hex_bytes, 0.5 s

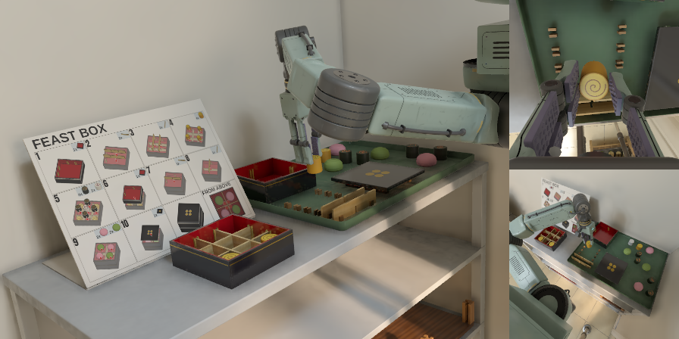R 94 327 1240, 8 99 8, 74 -12 67, 32. Base. Camera 458, -3 28 96, 100 10 0

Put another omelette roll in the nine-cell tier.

7B221C74B7AE866542BDE800800800
